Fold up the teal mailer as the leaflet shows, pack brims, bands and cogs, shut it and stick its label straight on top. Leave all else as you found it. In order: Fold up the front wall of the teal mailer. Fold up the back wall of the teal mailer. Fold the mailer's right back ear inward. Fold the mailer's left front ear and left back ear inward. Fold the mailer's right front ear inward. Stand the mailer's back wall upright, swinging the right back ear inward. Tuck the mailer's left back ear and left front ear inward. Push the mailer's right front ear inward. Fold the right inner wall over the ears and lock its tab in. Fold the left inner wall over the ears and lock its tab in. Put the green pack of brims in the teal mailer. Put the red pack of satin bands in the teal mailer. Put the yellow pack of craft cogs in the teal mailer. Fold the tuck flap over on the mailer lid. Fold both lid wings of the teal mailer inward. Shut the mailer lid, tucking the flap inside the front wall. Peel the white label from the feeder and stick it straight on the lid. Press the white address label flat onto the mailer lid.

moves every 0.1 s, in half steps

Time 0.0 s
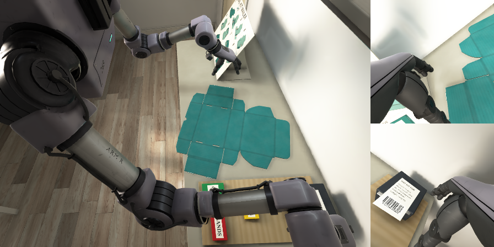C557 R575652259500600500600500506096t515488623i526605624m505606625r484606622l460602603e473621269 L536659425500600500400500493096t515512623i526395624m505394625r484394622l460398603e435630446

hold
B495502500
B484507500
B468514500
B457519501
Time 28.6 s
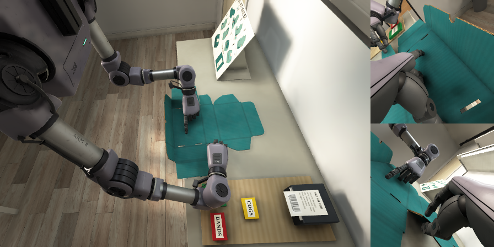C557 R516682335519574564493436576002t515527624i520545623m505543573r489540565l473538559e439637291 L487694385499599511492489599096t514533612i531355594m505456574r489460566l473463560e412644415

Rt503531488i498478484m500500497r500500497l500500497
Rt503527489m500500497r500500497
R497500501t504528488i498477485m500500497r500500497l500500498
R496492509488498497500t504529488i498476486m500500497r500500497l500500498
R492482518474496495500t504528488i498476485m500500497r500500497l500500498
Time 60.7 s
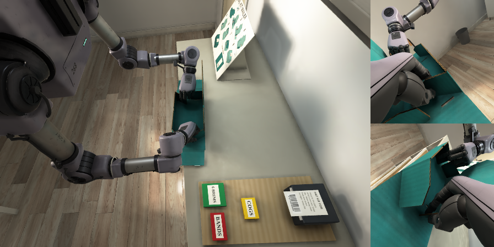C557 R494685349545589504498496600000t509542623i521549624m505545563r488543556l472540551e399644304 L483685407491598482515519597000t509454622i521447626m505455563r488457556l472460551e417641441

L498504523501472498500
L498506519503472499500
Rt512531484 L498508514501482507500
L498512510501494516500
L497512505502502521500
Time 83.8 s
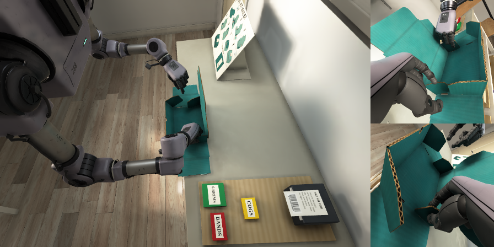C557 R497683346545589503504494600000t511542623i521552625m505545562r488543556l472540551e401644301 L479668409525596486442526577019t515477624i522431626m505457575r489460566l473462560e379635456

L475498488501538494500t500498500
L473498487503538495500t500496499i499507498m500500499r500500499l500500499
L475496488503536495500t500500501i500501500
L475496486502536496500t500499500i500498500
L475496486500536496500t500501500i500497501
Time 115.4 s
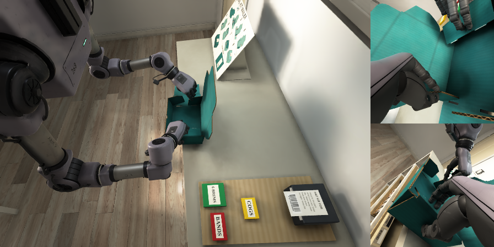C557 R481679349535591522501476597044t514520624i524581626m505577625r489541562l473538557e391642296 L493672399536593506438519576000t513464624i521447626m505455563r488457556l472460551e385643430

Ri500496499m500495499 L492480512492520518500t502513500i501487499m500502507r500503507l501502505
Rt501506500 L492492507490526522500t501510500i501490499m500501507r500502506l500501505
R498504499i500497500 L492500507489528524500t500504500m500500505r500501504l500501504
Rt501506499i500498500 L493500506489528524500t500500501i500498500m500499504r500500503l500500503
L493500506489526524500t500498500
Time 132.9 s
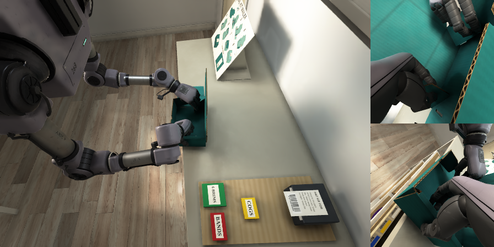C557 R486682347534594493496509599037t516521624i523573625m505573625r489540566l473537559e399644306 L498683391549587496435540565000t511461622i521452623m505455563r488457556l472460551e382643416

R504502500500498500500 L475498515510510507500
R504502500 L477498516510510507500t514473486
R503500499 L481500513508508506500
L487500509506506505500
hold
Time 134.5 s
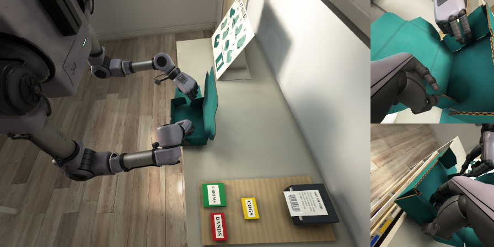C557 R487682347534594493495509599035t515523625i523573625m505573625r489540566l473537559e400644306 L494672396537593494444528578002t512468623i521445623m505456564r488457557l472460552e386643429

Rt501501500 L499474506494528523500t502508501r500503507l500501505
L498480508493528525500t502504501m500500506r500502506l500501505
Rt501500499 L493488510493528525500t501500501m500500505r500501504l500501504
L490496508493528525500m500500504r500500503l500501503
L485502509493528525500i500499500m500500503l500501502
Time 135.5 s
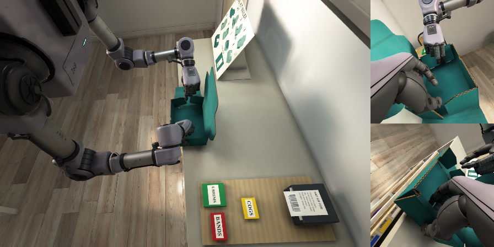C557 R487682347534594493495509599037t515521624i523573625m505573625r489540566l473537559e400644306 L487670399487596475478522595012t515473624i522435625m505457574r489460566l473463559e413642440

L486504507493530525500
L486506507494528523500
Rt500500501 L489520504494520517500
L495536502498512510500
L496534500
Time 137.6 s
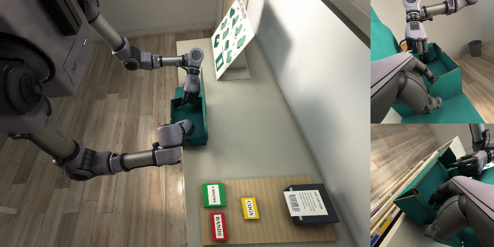C557 R487682347534594493495509599038t515520625i523574625m505573625r489540566l473537559e400644306 L484682400473593475495524597012t515473624i522435625m505457574r489460566l473463558e422640437

Rt500501500 L487524500l500500504
Ri500499500
hold
hold
Ri500498500 Ll500500504
Lt500496500i500502500l500500502
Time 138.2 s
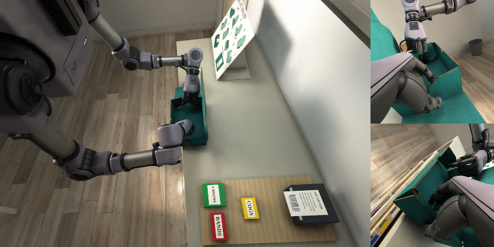C557 R487682347534594493495509599038t515520624i523573625m505573625r489540566l473537559e400644306 L484682400474593475496524597012t515473624i522435625m505457574r489460566l473462559e421641438

Lt500495500i499503500l500500501
Lt500495500
Lt500495500i499503500
Lt500496500i499504500
Lt500495500
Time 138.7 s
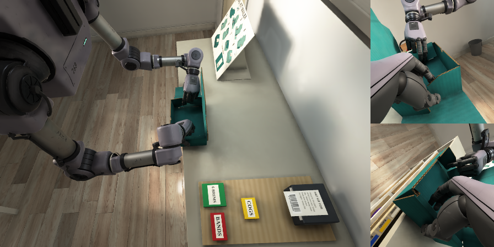C557 R487682347534594493495509599038t515520624i523573625m505573625r489540566l473537559e400644306 L484682400474593475496524597002t515465624i522440625m505457574r489460566l473462557e421641437

Lt500495500i499504500
Rt500502500 Lt500495500i499504500
Lt500495500i499504500
Ri500498500 Lt500495500i499504500
Lt501496499i500503499
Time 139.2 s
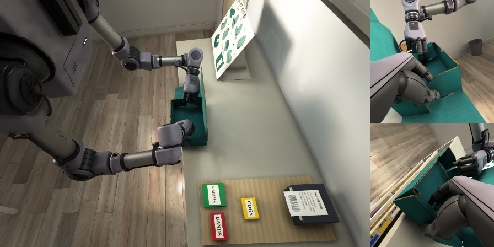C557 R487682347534594493495509599038t515520625i523573625m505573625r489540566l473537559e400644306 L484682400474593475496524597000t515460625i521444626m505457574r489460566l473462557e421641437

Lt501489496i499510496m500500498r500500498l500500501
Lt502482492i498517492m500500497r500500497l500500498
Lt503480491i499519491m500500497r500500497l500499498
Rt500501499 L487522500t503480492i499520491m500500497r500500497l500499498
L488522501497498512500m500500497r500500497l500499498
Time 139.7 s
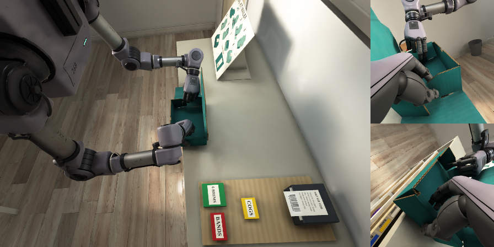C557 R487682347534594493495509599037t515521624i523573626m505573625r489540566l473537559e400644306 L484682400473593475496524597000t515457624i521445626m505457570r489460562l472460553e421641437

L488524501494498508500m500500497l500499498
L488526503497500503500m500500497r500499497
L486528502496500498500
L487530500497500497500m500500497r500499497
Rt501501501 L487530500497500497500
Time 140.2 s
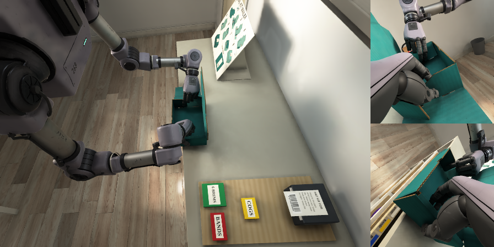C557 R487682347534594493495509599037t515521624i523573625m505573625r489540566l473537559e400644306 L484684400480594472498528596000t515457624i521445626m505456566r488459557l472459549e419641438

L488528501497500497500m500500497r500499498
L488528503497500501500
hold
Lm500499499r500499500
Ri500500499
hold
R495504496504500500500t499501500m500497500
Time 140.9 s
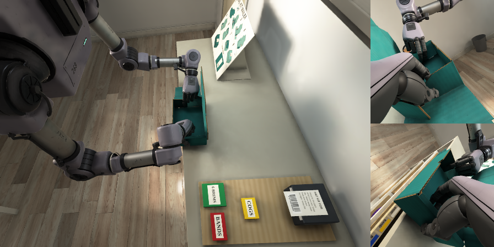C557 R487682347534594493495509599037t516521625i523573625m505573625r489540566l473537559e400644306 L485685400484594471499529596000t515456624i521444626m505456563r488457556l472459549e418641438

R493504490509504500500i500501501m500495500
R491504485511506501500i500502501m500495500
R491504487509504500500m500498500
R494504489506504501500t501509498i500497499m500496498r500500499l500500499
R493504490506504501500m500496498r500500498
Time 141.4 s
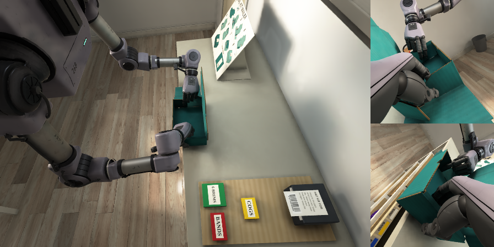C557 R486682345535594499498501600034t515524624i523574625m505571626r489540566l473537559e398644300 L485685400484594471499529596000t515456624i521444626m505456563r488457556l472459549e418641438

R493504490506504501500i500496500m500495499r500500498l500501498
R493504490504502500500m500496499r500500498
R494504493504502500500
R494502493t500502500i500497499m500495498
R494502493502502501500m500495499
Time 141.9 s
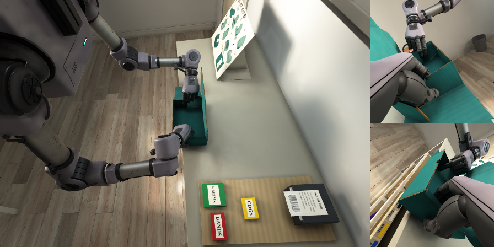C557 R486683344535594503500497600024t516531623i523571625m505569625r489540563l473538557e397643297 L485685400484595471499529596000t515456624i521444626m505456563r488457556l472459549e418641438

hold
Rt500501500i500497500m500495499l500500499
Rt500503500i500497500m500494499r500500499
Rt500504499i500496500m500493498
Rt500505499i500495499m500492498l500500499
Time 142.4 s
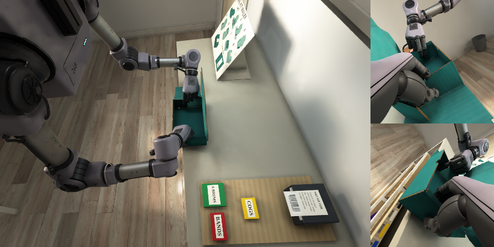C557 R486683343534594503501496600019t516534623i522569625m505567626r489541562l473538556e396643296 L485685400484595471499529596000t515456624i521444626m505456563r488457556l472459549e418641438

Rt500506498i500495499m500492497r500500499
Rt500507498i500495499m500492497
R496502498t501508498i500496499m500492497r500500499l500500499
R496502498t501508498i500496500
Rt501510497i500496499m500492498r500500499
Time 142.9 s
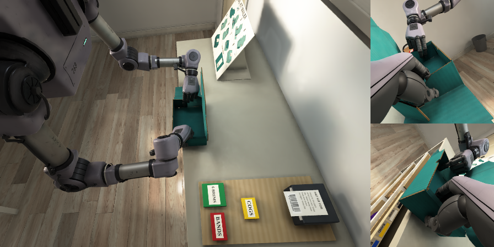C557 R486683343534594503501497600012t516537622i522564624m505563625r489541561l473538555e396643296 L485685400484594471499529596000t515456624i521444626m505456563r488457556l472459549e418641438

Rt501511496i500496499
Rt501513496i500495499m500492498r500500499
Rt502514495m500492497r500500499l500501499
Rt502515494i500496499m500491496
Rt502516494i500496499m500491496r500500499
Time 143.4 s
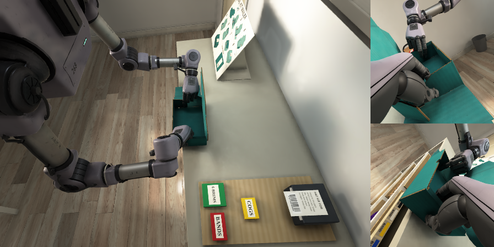C557 R486683343534594503501497600005t516539622i522560624m505560625r488542560l473539554e396643296 L485685400484594471499529596000t515456624i521444626m505456563r488457556l472459549e418641438

Rt502517493i500496499m500491496l500500499
Rt502519492i500495499m500490496r500500499
R496502500497500501500t503520491i500494498m500489495r500500499
R496504500t503521491
Rt503522490i499493497m500487494r500500499l500500499
Rt504523489r500500499 L487522500
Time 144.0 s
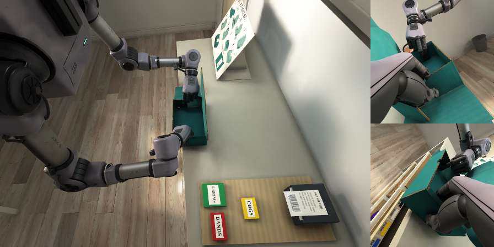C557 R485683343534594502501498600004t515540622i522559624m505559625r488542559l473539553e396643297 L485685400484594471499529596000t515456624i521444626m505456563r488457556l472459549e418641438

Rt504524489i499492498m500486494l500501499
Rt504525488i499491497r500500499
Lt502481491i498522489
R497510501496500500500t504524488m500486493r500501499l500500499 Lt503478489i498525487l500501502
R496516500493500501500t504523489i499492497r500501499 Lt503477489
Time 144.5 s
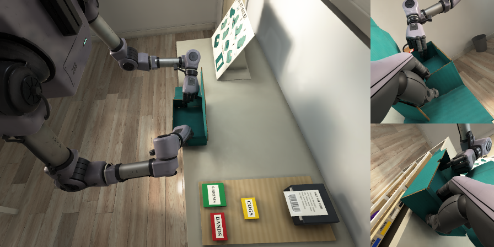C557 R485683343534594501500499600003t515540622i522559624m505559625r488542557l472540552e396643297 L485685400484594471499529596000t515456624i521444626m505456563r488457556l472459549e418641438

R496524500491500500500t504522490i500493498m500487494 Li498525487
R496530500488502501500t504521491m500488495r500500499
R496532498t503520491i499492497 L488520503498500508500
Rm500488495 L488516503
R495530496497500503500t503520491 L486512502
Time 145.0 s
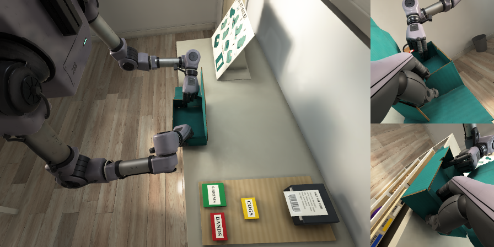C557 R486684343535593496501504600004t515539622i521558623m505558624r488543554l472540551e396643299 L484685400484594471499529596000t514456623i521444626m505456563r488457556l472459549e418641438

L488508503
R495530496 L488506503
R495532496 L488504501
L488504501
R494532495
hold
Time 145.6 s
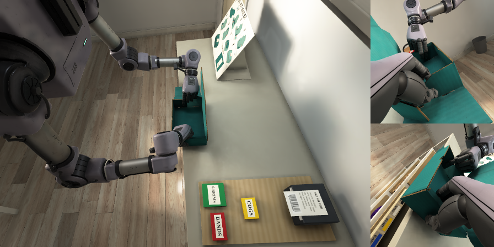C557 R486684343536593496501505600004t515539623i521557623m505557624r488543554l472540551e396643300 L484684400482594471498529596000t514456623i521444626m505456563r488457556l472459550e418641438

hold
R495534496 L490506502499500497500
L490504502500500491500
R496536494 L490504502501502489500
R496538494 L490504502502502492500
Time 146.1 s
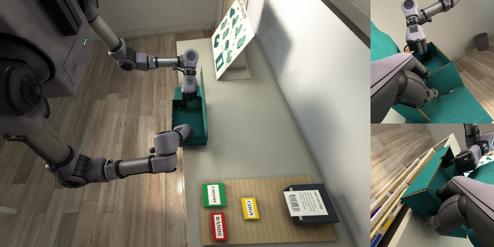C557 R486684343536593496501504600004t515538623i521557623m505557623r488543554l472540551e396643300 L484684400488595471500529596000t514456623i521444626m505456563r488457556l472459551e416642439

L490504502500502496500
R496540494
hold
hold
L493504501501500507500
L493504501500500513500
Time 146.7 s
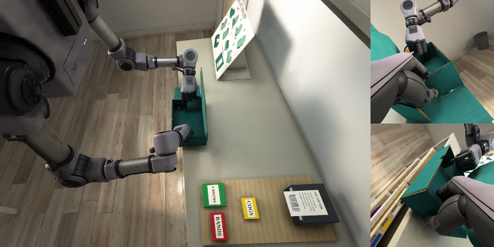C557 R486684343536593495501505600004t515538623i521557623m505557623r488543553l472540551e396643300 L484684400488595471499529596000t514456623i521444626m505456563r488457556l472459551e415642439

L495504502500500513500
L492504503499502511500
hold
hold
hold
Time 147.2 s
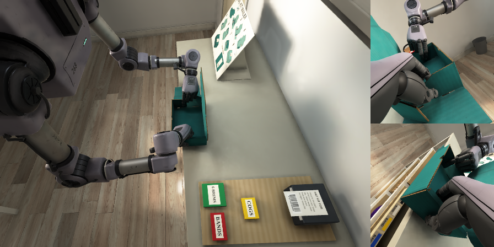C557 R486684343536593495501505600004t515538623i521557623m505557623r488543553l472540551e396643300 L484684400482594470497530595000t514456623i521444626m505456563r488457556l472459551e417641438

R494532493502500505500t502516494i500497499m500493497
R494522493504500506500t502513496i500499500m500495499
R494516493505500504500t501510497i500500501m500496499
R494510495505500504500t501508497i500501500m500496499 Lt505478490
R495504496t501507498m500497499
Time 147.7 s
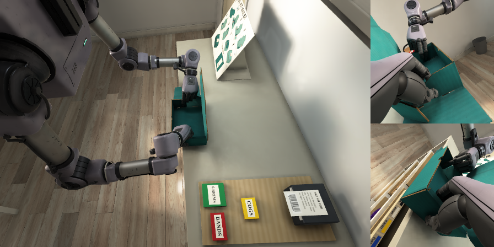C557 R486684343535594499500502600006t515538623i522559624m505558624r488543555l472540551e396643298 L483684400482594470497530595000t514456623i521444626m505456563r488457556l472459551e417641438

R495500497503502503500t501506499
R496500498504502502500t501505499
Ri500500501
Rt501504499
Ri500501501
Rr500500501
Rt500505499i500499500m500495499
Rt500504499m500496499
R497502501t500501500i500499500m500499500 L497504501
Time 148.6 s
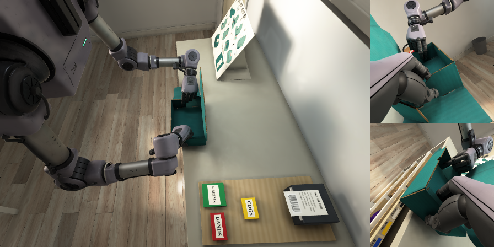C557 R485683343534594500500500600006t515538624i522560625m505559625r488543556l472540551e396643297 L483684400482594470497530595000t515456623i521444626m505456563r488457556l472459551e417641438

R497502503t500499500i500501500m500500499r500500499
R496502505m500501500 Lt504479490i498524488
R496502505500498500500t500499500i500502500
Rt500499500i500502500m500501500
Rt500498499i500503500m500502499
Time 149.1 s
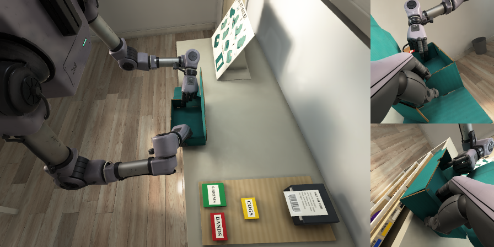C557 R484683344534594500500500600012t515535624i522562625m505561625r488543555l472540551e396643298 L483684400481594471498530596000t515456623i521444626m505456563r488457556l472459551e417641438

Rt501498499i500503500m500502499
Rm500502499
Lt503480491i498523489
hold
Rm500499500
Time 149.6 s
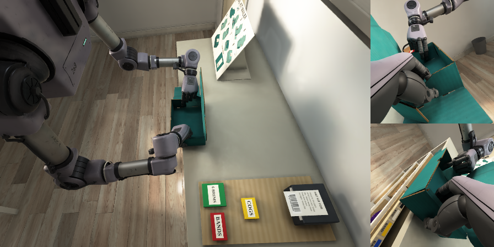C557 R484683344534594500500500600017t516533623i522565625m505564624r488543555l472540551e396643298 L483684400481594471498529596000t515456623i521444626m505456563r488457556l472459551e417641438

hold
Rm500498500
R501502498i500499499
Ri500498499m500498500
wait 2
Rt499498501i500503501m500500501r501497511l501498509
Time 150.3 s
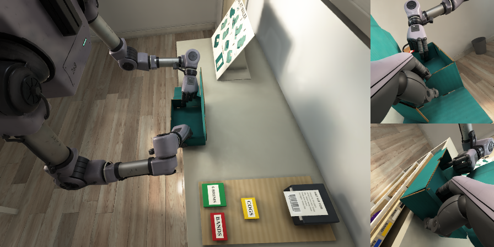C557 R484684344534594500500500600016t516533623i522564624m505563625r488543555l472540551e396643298 L483684400481594471498529596000t515456623i521444626m505456563r488457556l472459551e417641438

Rt499501501m500501501
R500502500m500501500
Rt500504500
Rt500504500
Rt500504500
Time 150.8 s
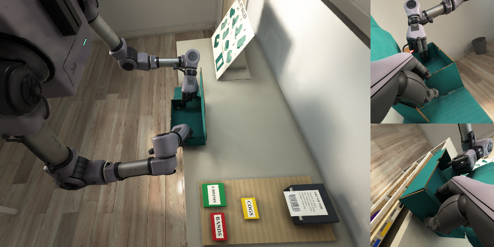C557 R485683344535594500500500600017t515535624i522568625m505566626r489540563l473538560e396643298 L483684400481594471498530596000t515456623i521444626m505456563r488457556l472459551e417641438

Rt500502499i500498499m500498499
Rt501509497i500494499m500494498r500501501l500500498
Rt502516494i499491498m500490497r500501498
Rt502518493i499492498m500490496r500500497l500500497
Rt503519493i500494498m500493497r500501497
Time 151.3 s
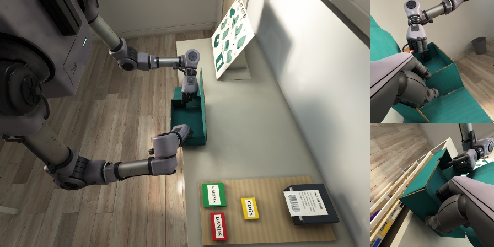C557 R485683343535594500499500600008t515538623i522561624m505561624r488541561l473538557e396643298 L483684400481594471498530596000t515456623i521444626m505456563r488457556l472459551e417641438

R497504501i500496499l500500498
R496504500502502501500r500501498l500500498
R494502499t502517493r500501498l500500498
R495502497r500501498l500500498
Ri500496499m500494498r500500498l500501498
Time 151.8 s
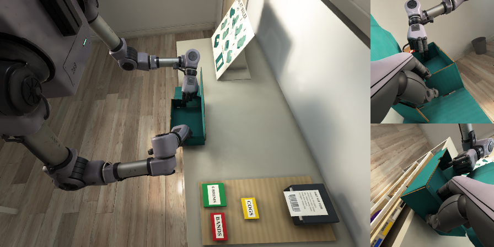C557 R484683343535594500500500600005t515541623i522561624m505561624r488544558l473538554e395643298 L483684400481594471498530596000t514456623i521444626m505456563r488457556l472459551e417641438

Rt502515494l500501498
Rm500493498l500501498
R498502499500502500500r500499498l500501498
hold
hold
L496504500500498496500
